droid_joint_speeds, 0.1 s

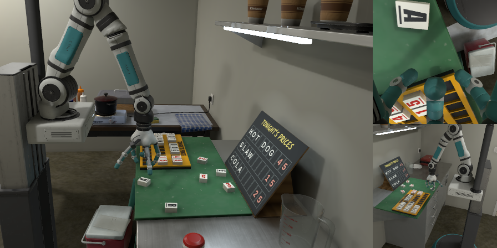R joints 11 18 140 2 22 -114, 386 -62 75, 0 1 -100, -19 98 1, 102, tips 0 -119 127, 112 -36 129, 21 30 147, 13 -17 93, -31 -10 146. Torso joints 806. Base. Camera 365 -1251 653, 15 93 -32, 99 -14 5

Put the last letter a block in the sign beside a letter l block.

[0.57, 0.15, -0.17, -0.01, 0.02, -0.31, 0.35, 0.000, 0.000, 0.000, 0.000, 0.000, 0.000, 0.000, 0.000, 0.000, 0.000, 0.000, 0.000, 0.000, 0.000, 0.000, 0.000, 0.000, 0.000, 0.00]
